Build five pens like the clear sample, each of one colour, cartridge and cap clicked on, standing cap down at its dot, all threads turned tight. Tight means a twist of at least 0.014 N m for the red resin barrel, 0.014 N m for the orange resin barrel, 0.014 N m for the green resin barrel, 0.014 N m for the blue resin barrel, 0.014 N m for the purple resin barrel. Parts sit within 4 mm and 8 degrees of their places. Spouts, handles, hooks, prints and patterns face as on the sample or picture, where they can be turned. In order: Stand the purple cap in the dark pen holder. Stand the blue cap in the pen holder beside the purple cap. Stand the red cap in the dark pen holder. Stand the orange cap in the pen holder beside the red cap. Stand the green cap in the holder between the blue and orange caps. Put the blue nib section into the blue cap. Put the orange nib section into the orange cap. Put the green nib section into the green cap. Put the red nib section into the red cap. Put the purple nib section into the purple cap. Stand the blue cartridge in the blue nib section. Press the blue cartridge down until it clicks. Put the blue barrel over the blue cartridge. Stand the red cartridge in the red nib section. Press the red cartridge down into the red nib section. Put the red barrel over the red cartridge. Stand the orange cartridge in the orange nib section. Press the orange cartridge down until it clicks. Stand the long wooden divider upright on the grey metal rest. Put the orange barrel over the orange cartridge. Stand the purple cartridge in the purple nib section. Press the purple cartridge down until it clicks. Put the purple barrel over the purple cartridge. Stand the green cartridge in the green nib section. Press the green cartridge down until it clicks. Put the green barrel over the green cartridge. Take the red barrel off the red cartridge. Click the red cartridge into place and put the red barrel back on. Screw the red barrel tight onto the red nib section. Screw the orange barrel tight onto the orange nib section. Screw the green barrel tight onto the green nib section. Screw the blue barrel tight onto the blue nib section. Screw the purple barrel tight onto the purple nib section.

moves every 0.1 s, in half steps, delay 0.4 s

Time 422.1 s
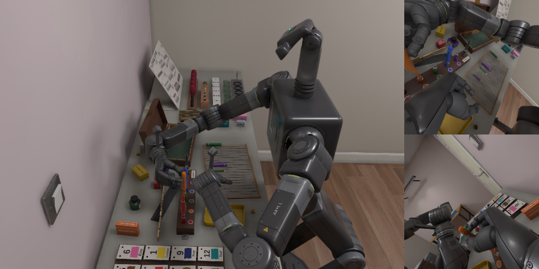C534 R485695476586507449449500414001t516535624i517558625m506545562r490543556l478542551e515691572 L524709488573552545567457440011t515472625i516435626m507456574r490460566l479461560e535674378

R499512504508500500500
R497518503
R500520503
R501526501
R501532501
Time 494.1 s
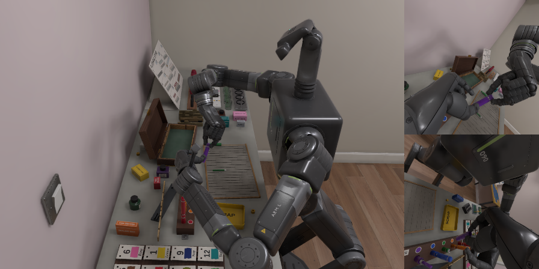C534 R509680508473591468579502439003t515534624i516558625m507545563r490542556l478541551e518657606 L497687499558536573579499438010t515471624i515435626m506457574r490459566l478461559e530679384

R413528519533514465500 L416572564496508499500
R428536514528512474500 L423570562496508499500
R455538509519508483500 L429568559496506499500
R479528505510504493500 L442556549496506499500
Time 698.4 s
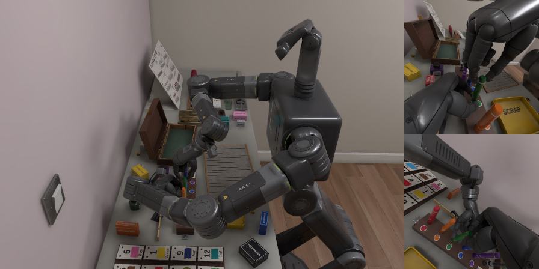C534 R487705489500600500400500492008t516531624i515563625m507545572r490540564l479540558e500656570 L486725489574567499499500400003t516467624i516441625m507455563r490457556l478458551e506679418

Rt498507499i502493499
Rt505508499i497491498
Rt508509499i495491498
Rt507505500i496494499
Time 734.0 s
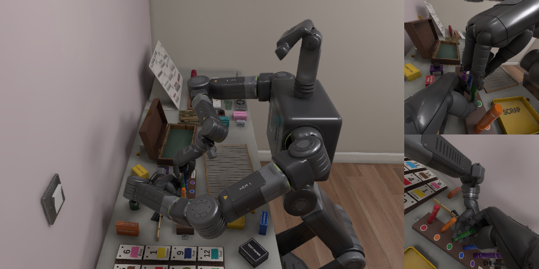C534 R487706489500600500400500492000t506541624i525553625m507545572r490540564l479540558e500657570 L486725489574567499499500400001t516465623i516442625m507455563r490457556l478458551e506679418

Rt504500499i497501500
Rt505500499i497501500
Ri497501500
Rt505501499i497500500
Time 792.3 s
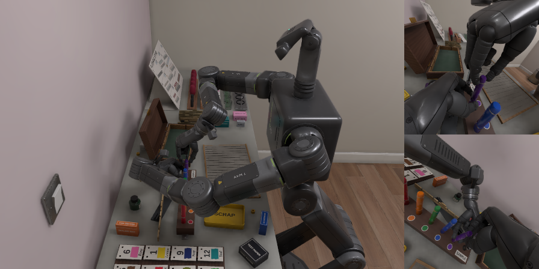C534 R488705515500600500400500491009t514530624i518562626m507544571r491539562l479539556e511657596 L487725515574567499499501400002t515466624i516441625m507456564r490459557l478459552e503680438

Rt507509499i495491498m500501501r500500501
Rt509506500
Rr500500501l500500501
Rt508504499i497495498m500500501
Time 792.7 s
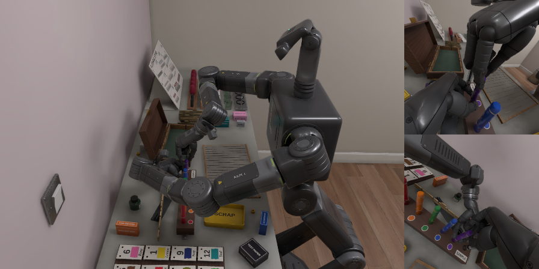C534 R488705515500600500400500491000t502536624i527556627m507544573r491539564l479539558e511657596 L487725515574567499499501400003t515466624i516441625m507455562r490458556l478458551e503680438

Ri497495497
Rt508505498i496494497
Rt508506498i495494497
Rt509507497
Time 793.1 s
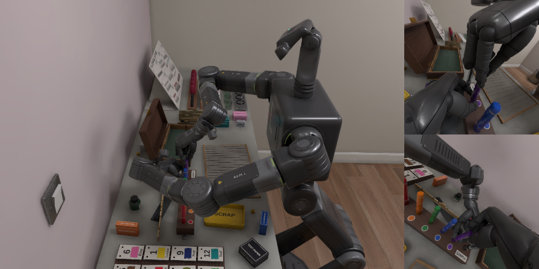C534 R488705515500600500400500491000t506537625i524554627m507545574r491539565l479539559e511657596 L487725515574567499499500400003t515466624i516441625m507455562r490457556l478458551e503680438

Ri497492497
Rt507509497r500500501
Rt502500500i498500500
Rt502498500i499502500
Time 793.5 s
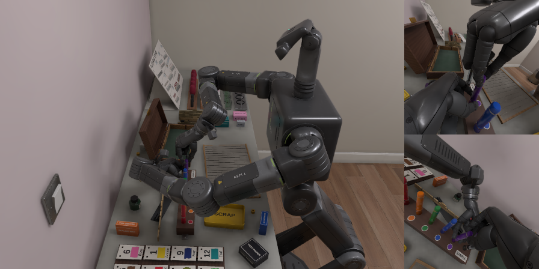C534 R488705515500600500400500491002t510534625i519557626m507544574r491539565l479539559e511657596 L487725515575567499499501400003t515466624i516441625m507455562r490457556l478458551e503680438

Rt501496500i499504500 Lt502488497
Rt499497499i501503499
Rt494498499i505501499
Rt489502500i510498500
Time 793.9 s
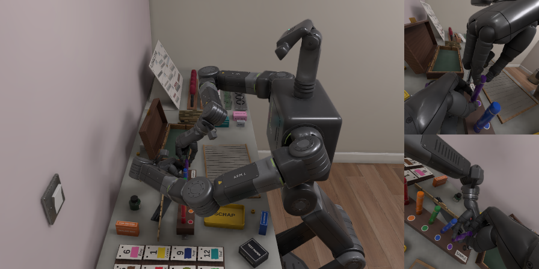C534 R488705515500600500400500491005t516533625i516559627m507544574r491539566l479539559e511657596 L487725515575567499499501400003t515466624i516441625m507455562r490457556l478458551e503680438

Rt488505500i511495500
Rt492507500i507494500
Rt499508499i501493499
Rt505509499i496491498
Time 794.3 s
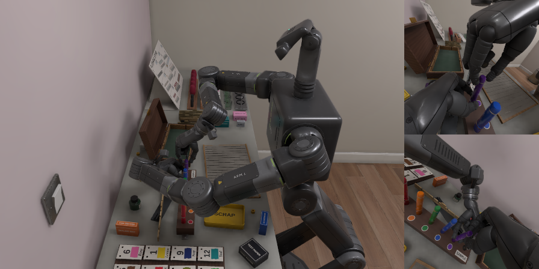C534 R488705515500600500400500491009t513530624i519562626m507544574r491539566l479539559e511657596 L487725515574567499499500400003t516466625i516441625m507455562r490457556l478458551e503680438

Rt507509499i495491498
Rt507505500i496494499
Rt507504500
Rt508504499i497495498
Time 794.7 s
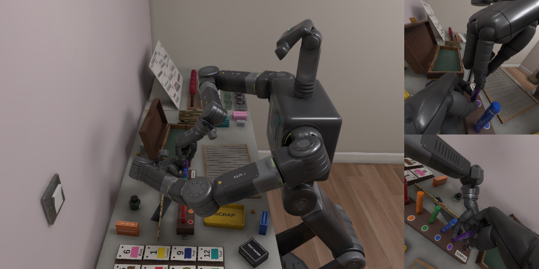C534 R488705515500600500400500491000t504537624i527555626m507544574r491539566l479539559e511657596 L487725515574567499499501400003t516466625i516441625m507455562r490457556l478458551e503680438

Rt508505498i496494497
Rt509505498i496494497
Ri496494497
Rt508508497i496493497
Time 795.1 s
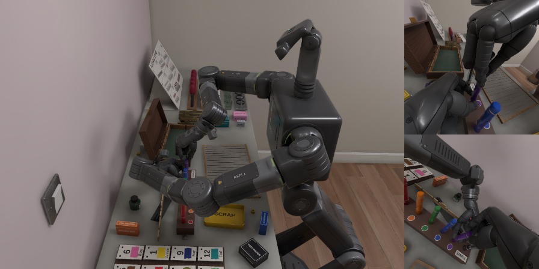C534 R488705515500600500400500491000t506537625i524555627m507544574r491539566l479539559e511657596 L487725515574567499499500400003t516466625i516441625m507455562r490457556l478458551e503680438

Rt507509497 L501498499
Rt506509497
Rt502499500i500501500
Rt500496500i499504500
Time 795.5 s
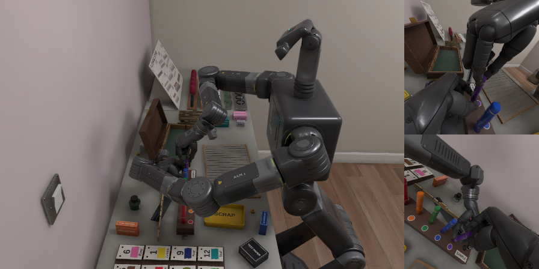C534 R488705515500600500400500491002t511534625i519557626m507544574r491539566l479539559e511657596 L487725515575567499499501400003t516466625i516441625m507455562r490457556l478458551e503680438

Rt499496500
Rt496497500i503502500
Rt491501500i508499500
Rt488504500i512496500
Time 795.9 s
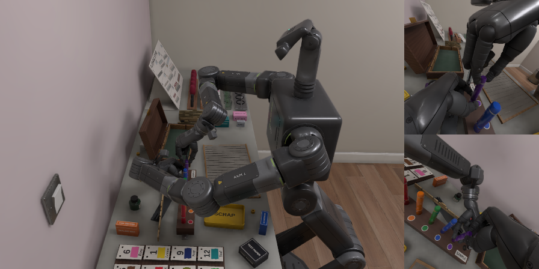C534 R488705515500600500400500491005t516533624i516559626m507544574r491539566l479539559e511657596 L487725515574567499499501400003t516466625i516441625m507455562r490457556l478458551e503680438

Rt489506500i510495500
Rt496507499i504494499
Rt503508499i498492498
Rt507509499i494490498
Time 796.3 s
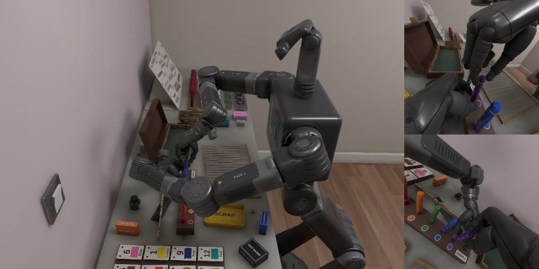C534 R488705515500600500400500491008t510530625i521561626m507545574r491539566l479539559e511657596 L487725515575567499499501400003t516466625i516441625m507455562r490457556l478458551e503680438

Rt508506500i495493499
Rt507504500i496495499
R501500499
Rt508505498i497495497
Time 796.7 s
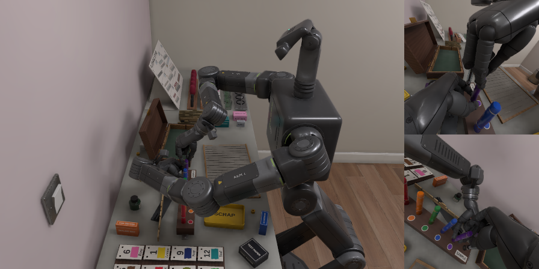C534 R488705515500600500400500491000t505538624i526554625m507545574r491539566l479539559e511657596 L487725515574567499499501400003t516466625i516441625m507455562r490457556l478458551e503680438

Rt508505498i496495497
Rt509506497
Rt509507498i496494498
hold
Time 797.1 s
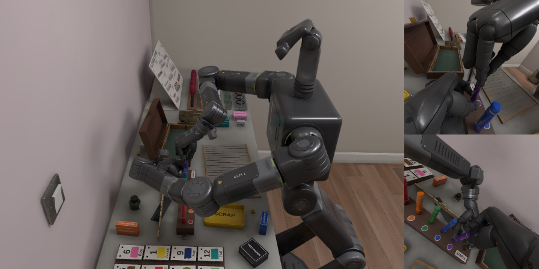C534 R487705515500600500400500491000t506536625i523554627m507545574r491539566l479539559e511657596 L487725515574567499499501400002t516465625i516441625m507455562r490457556l478458551e503680438

Rt506509498 Lt501488496
Rt503500500i499500500
Rt501497499i499503499
Rt501495499i499504499
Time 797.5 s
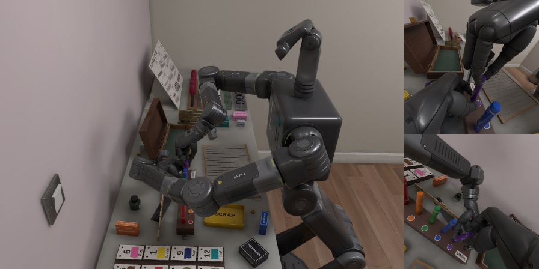C534 R487705515500600500400500491003t512534624i518558626m507545574r491539566l479539559e511657596 L487725515575567499499501400003t516465625i516441625m507455562r490457556l478458551e503680438

Rt498497499i501503499
Rt493499500i506501500
Rt488503500i510497500
Rt488506500i511495500
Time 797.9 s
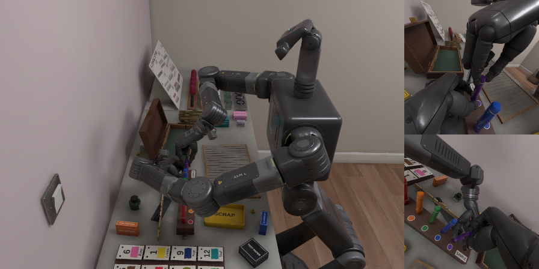C534 R487705515500600500400500491006t516532624i516560626m507545574r491539566l479539559e511657596 L487725515575567499499501400002t515465624i516441625m507455562r490457556l478458551e503680438

Rt493507500i506494500
Rt501508500i500493499
Rt506509499i495491498
Rt508508499i495491498
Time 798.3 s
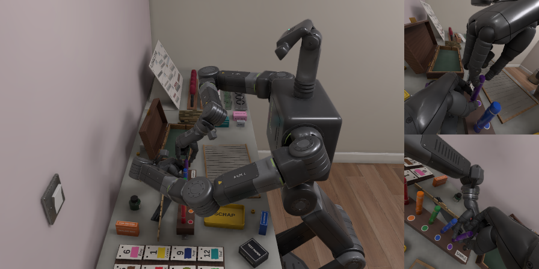C534 R487705515500600500400500491007t507531624i523560626m507545574r491539566l479539559e511657596 L487725515574567499499501400002t515465624i516441625m507455562r490457556l478458551e503680438

Rt507504500i496494499
Rt507504500i497495499
Rt508504499i497495498
Rt508505498i497495497
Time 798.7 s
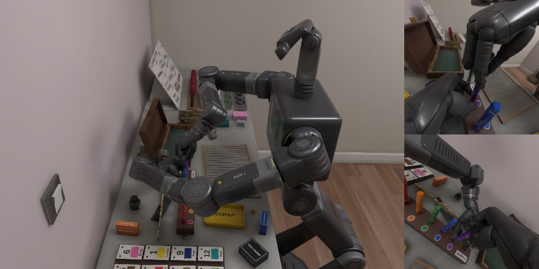C534 R487705515500600500400500491000t505539624i525554626m507545574r491539566l479539559e511657596 L487725515574567499499501400002t515465624i516441625m507455562r490457556l478458551e503680438

Rt508505498i496494497
Rt508506497i496494497
Rt507507497i496493497
Rt507508497
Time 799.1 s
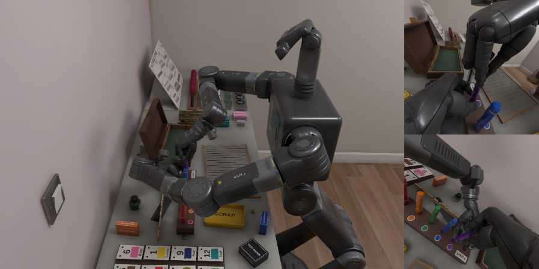C534 R487705515500600500400500491000t508536625i523555627m507545574r491539566l479539559e511657596 L487725515574567499499500400002t515465624i516440625m507455562r490457556l478458551e503680438

Ri499492498
Rt502498500i499502500
Rt500495500i499505500
Rt499495500i500505500
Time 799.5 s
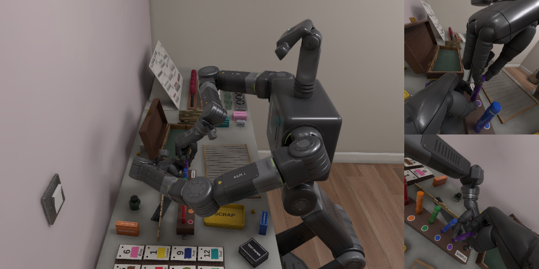C534 R487705515500600500400500491003t513533624i517557626m507545574r491539566l479539559e511657596 L487725515575567499499501400002t515465624i516440625m507455562r490457556l478458551e503680438

Rt495497500i504503500
Rt490502500i509499500
Rt487505500i511495500
Rt491507500i508493500
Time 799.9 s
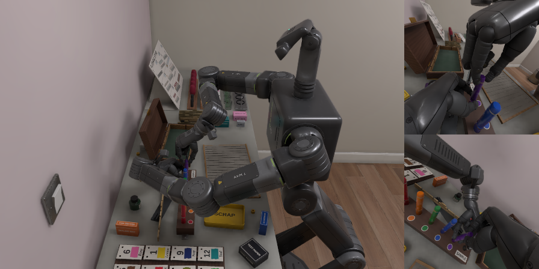C534 R487705515500600500400500491007t516531624i515561626m507545574r491539566l479539559e511657596 L487725515574567499499501400002t515465624i516440625m507455562r490457556l478458551e503680438

Rt498507500i503493499
Rt504509499i497491498
Rt507509499i495491498
Rt508505500i496494499
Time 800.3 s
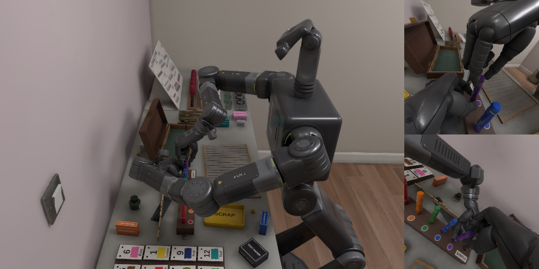C534 R487705515500600500400500491005t505532624i525560626m507545574r491539566l479539559e511657596 L487725515574567499499501400002t515465624i516440625m507455562r490457556l478458551e503680438

hold
Rt507504499i497496498
Rt507505498i496495497
Rt508505498i496495497
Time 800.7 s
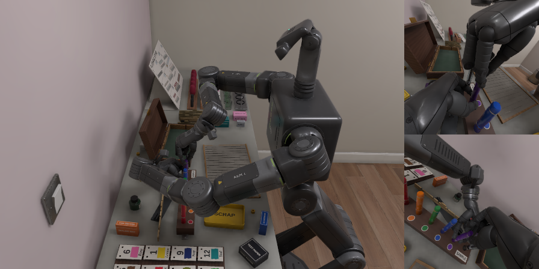C534 R487705515500600500400500491000t505539624i524553626m507545574r491539566l479539559e511657596 L487725515574567499499501400002t515465624i516440625m507455562r490457556l478458551e503680438

Rt509506498i496495497
Rt509507498i497494498
Ri497493498
Rt506508497
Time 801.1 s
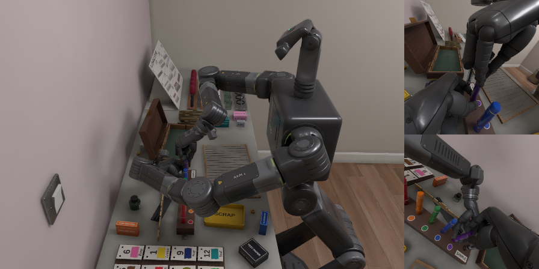C534 R487705515500600500400500491000t508536624i522555626m507545574r491539566l479539559e511657596 L487725515575567499499501400002t515465624i516440625m507455562r490457556l478458551e503680438

Rt501498500i498501500
Rt500495500i499504500 Lt500490496
Rt499494500i499505500
R503500497t496496500i502503500
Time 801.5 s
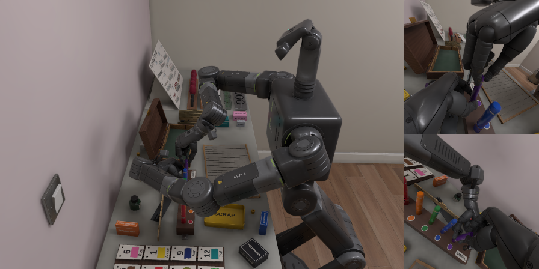C534 R487705515500600500400500491001t515535624i517558626m507545574r491539566l479539559e511657596 L487725515574567499499500400002t515465624i516440625m507455562r490457556l478458551e503680438

Rt492499500i507500500
Rt488503500i511497500
Rt489506500i511495500
R503498500t494507500i505494499
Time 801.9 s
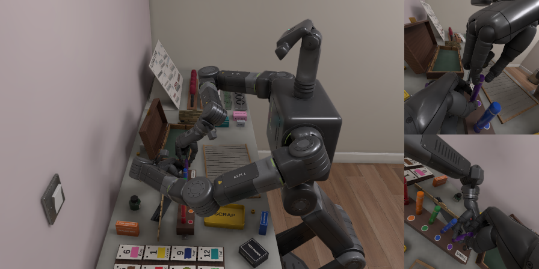C534 R487705515500600500400500491008t516530624i515561626m507545574r491539566l479539559e511657596 L487725515575567499499500400002t515465624i516440625m507455562r490457556l478458551e503680438

Rt502508499i499492498
Rt507509499i495490498
R501498499t509506499
Ri497496499
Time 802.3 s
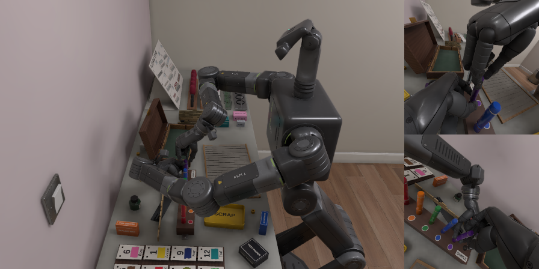C534 R488705514500600500400500491004t503533624i527559627m507545574r491539566l479539559e511657596 L487725515574567499499501400002t514465624i516440625m507455562r490457556l478458551e503680438

Ri498498499
Rt503501499i498500499 Lt503490497
Rt503501499i497501499
Rt504501499
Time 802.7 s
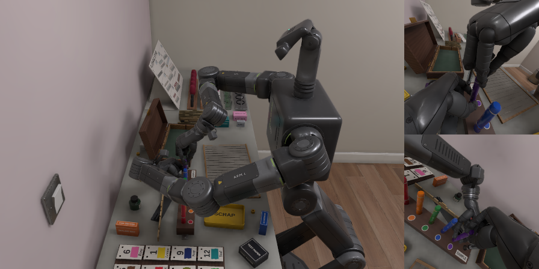C534 R488706515500600500400500491000t509541624i523549625m507545574r491539566l479539559e511657596 L487725515574567500499500400002t514465623i516440625m507455562r490457556l478458551e503680438

Rt504501499i497501500
Rt504501499i497501500
Rt505501499
Rt503493501i498508502
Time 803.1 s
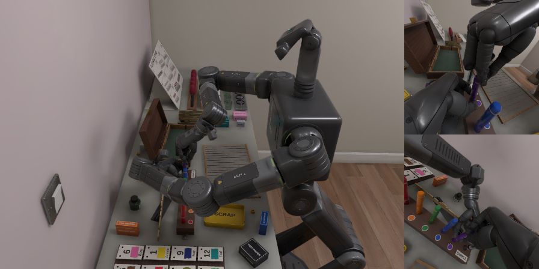C534 R488706515500600500400500491000t513541623i520549624m507545574r491539566l479539559e511657596 L487725515574567500499501400002t515464623i516440625m507455562r490457556l478458551e503680439

Rt503492501i498510502
Rt501490501i498511502
Rt498493500i499509501
Rt493497500i504505501
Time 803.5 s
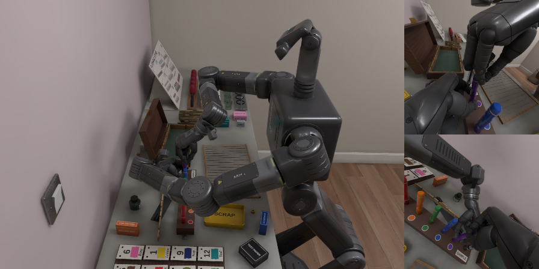C534 R488706515500600500400500491000t514539623i517551624m507545574r491539566l479539559e511657596 L487725515574567500499501400001t515464623i516440625m507455562r490457556l478458551e503680439

Rt489502500i509499500
Rt488506500i511495500
Rt493507500i508494500
Rt499508500i501493499
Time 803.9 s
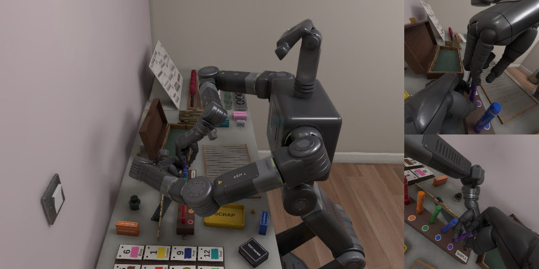C534 R488705514500600500400500491009t515529624i516561626m507545574r491539566l479539559e511657596 L487725515574567499499501400001t515463623i516440625m507455562r490457556l478458551e503680439

Rt505509500i496491499
Rt508509499i495491498
Rt507504500i496495499
Rt505501500 Lt501492498i502512496
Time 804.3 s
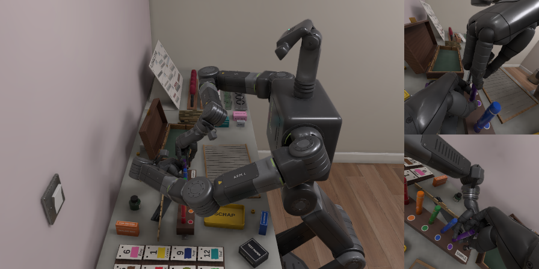C534 R488706515500600500400500491001t503535624i528557626m507545574r491539566l479539559e511657596 L487725515575567499499501400001t516464623i516440625m507455562r490457556l478458551e503680438

Rt503499500
Rt503500499i498501499
Rt504500499i498501499
Rt504500499i497501500
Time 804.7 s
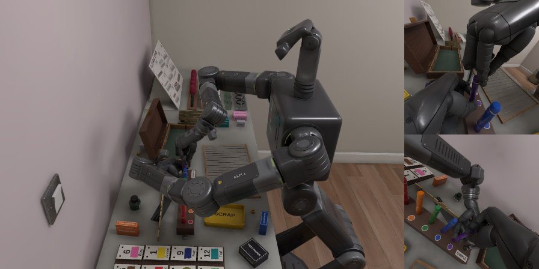C534 R488706515500600500400500492000t510543624i522548624m507545574r491539566l479539559e511657596 L487725515575567500499501400001t516464623i516441625m507455562r490457556l478458551e503680438

Rt505501499i497500500
Rt505501499
Rt506502499
Rt504500499i499501500
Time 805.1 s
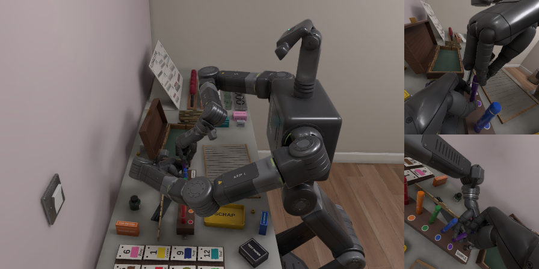C534 R488706515500600500400500491000t512541623i520550624m507545574r491539566l479539559e511657596 L487725515574567500499501400001t515464624i516441625m507455562r490457556l478458551e503680439

Rt503494501i498507502
Rt503490501i498512502
Rt502491502i498512502
hold
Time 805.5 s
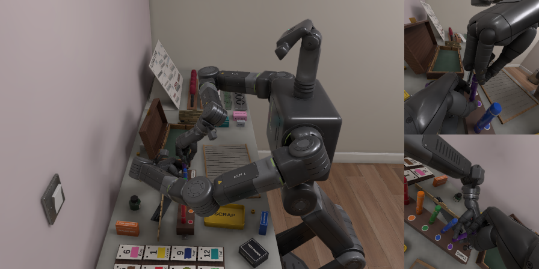C534 R488706515500600500400500491000t513540623i518550624m507545574r491539566l479539559e511657596 L487725515574567499499501400001t515464624i516441625m507455562r490457556l478458551e503680439

hold
Rt499499500i500502500
Rt500501500
Rt500501500
